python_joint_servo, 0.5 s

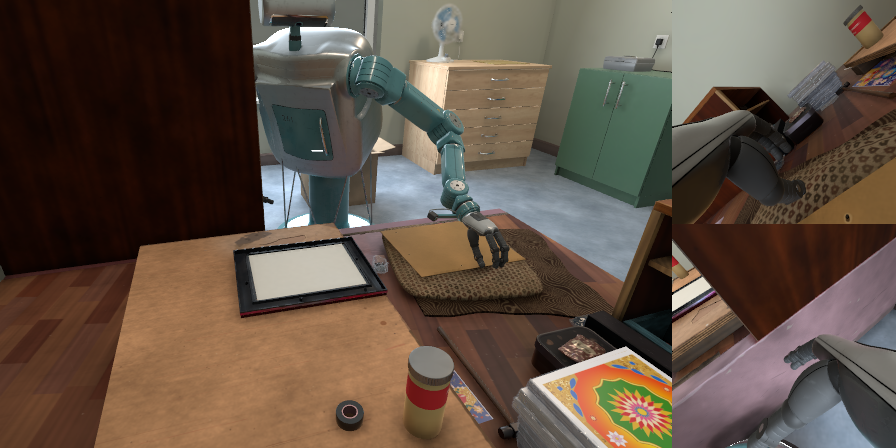R joints -14 36 -20 123 44 -31 45, 308 -102 30, -20 81 -54, 91 -4 -40, 96, tips 15 -12 123, 21 106 124, 4 106 125. L joints -27 34 31 103 145 29 -82, 365 657 81, 32 39 -86, -56 -66 -50, 41, tips 15 -19 124, 21 -75 125, 4 -76 125. Torso joints 14. Camera 1338 709 616, -80 -41 -44, -46 89 2
right.servo_j([-0.252, 0.629, -0.350, 2.155, 0.774, -0.537, 0.777])
right.gripper.move(0.096)
right.move_thumb(0.015, -0.012, 0.123)
right.move_index(0.021, 0.106, 0.124)
right.move_middle(0.004, 0.106, 0.125)
left.servo_j([-0.463, 0.599, 0.545, 1.796, 2.527, 0.500, -1.440])
left.gripper.move(0.041)
left.move_thumb(0.015, -0.019, 0.124)
left.move_index(0.021, -0.075, 0.125)
left.move_middle(0.004, -0.076, 0.125)
torso.move(0.014)

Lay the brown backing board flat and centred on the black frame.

right.servo_j([-0.251, 0.628, -0.351, 2.154, 0.774, -0.537, 0.777])
left.servo_j([-0.416, 0.569, 0.532, 1.752, 2.490, 0.467, -1.446])
left.gripper.move(0.042)
left.move_middle(0.004, -0.075, 0.125)
